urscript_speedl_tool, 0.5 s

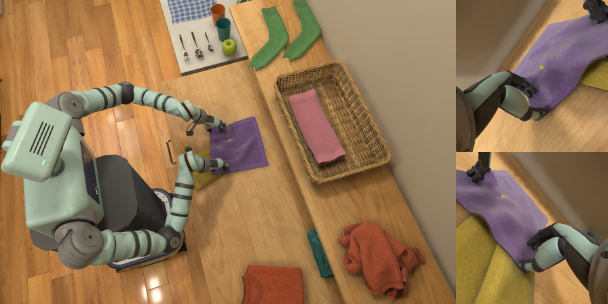R -87 1308 459, 4 100 1, 98 -4 22, 33, tips 12 17 105, 18 62 106, 3 62 105. L -102 1315 645, 4 100 1, -100 4 -8, 33, tips 12 -16 105, 18 -62 105, 3 -62 105. Base. Camera 2130, -3 93 38, 100 4 0

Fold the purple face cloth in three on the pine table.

speedl(in_tool([0.000, -0.001, 0.001, 0.00, 0.00, 0.00]), a=5) # right
rq_move(181) # right
set_thumb([0.000, 0.008, -0.002]) # right
set_index([0.000, -0.010, 0.001]) # right
set_middle([0.000, -0.010, 0.000]) # right
speedl(in_tool([0.000, 0.000, 0.000, 0.00, 0.00, 0.00]), a=5) # left
rq_move(185) # left
set_thumb([0.001, -0.012, 0.000]) # left
set_index([0.000, 0.010, 0.000]) # left
set_middle([0.001, 0.011, 0.000]) # left
set_base([0.000, 0.000, 0.000])
